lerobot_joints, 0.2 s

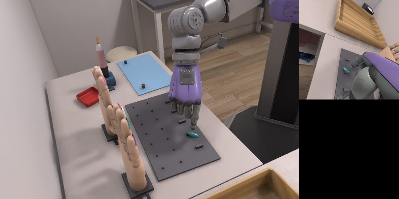R joints 23 84 108 21 -67 -54, 651 -183 854, -16 -8 -98, 89 42 -17, 43, tips 15 5 121, 15 89 121, 6 36 87, -8 32 78, -18 32 70. Torso joints 630. Base. Camera 1126 35 1312, -64 -47 -61, -52 85 -11
{"j1.pos": 22.9, "j2.pos": 84.3, "j3.pos": 108.0, "j4.pos": 21.4, "j5.pos": -66.8, "j6.pos": -53.6, "grip.pos": 46, "thumb_x.pos": 15.4, "thumb_y.pos": 4.9, "thumb_z.pos": 120.9, "index_x.pos": 15.3, "index_y.pos": 89.3, "index_z.pos": 121.5, "middle_x.pos": 6.2, "middle_y.pos": 36.2, "middle_z.pos": 87.2, "ring_x.pos": -8.3, "ring_y.pos": 31.7, "ring_z.pos": 78.1, "little_x.pos": -18.1, "little_y.pos": 32.2, "little_z.pos": 70.2, "t1.pos": 630.0, "forward.pos": 0.0, "left.pos": 0.0, "turn_left.pos": 0.0}

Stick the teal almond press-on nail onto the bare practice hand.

{"j1.pos": 22.9, "j2.pos": 83.6, "j3.pos": 110.4, "j4.pos": 21.6, "j5.pos": -66.2, "j6.pos": -53.8, "grip.pos": 46, "thumb_x.pos": 15.4, "thumb_y.pos": 4.8, "thumb_z.pos": 120.8, "index_x.pos": 15.4, "index_y.pos": 89.6, "index_z.pos": 121.5, "middle_x.pos": 6.2, "middle_y.pos": 35.5, "middle_z.pos": 86.7, "ring_x.pos": -8.3, "ring_y.pos": 31.5, "ring_z.pos": 77.4, "little_x.pos": -18.3, "little_y.pos": 32.6, "little_z.pos": 71.2, "t1.pos": 630.0, "forward.pos": 0.1, "left.pos": 0.0, "turn_left.pos": 0.0}
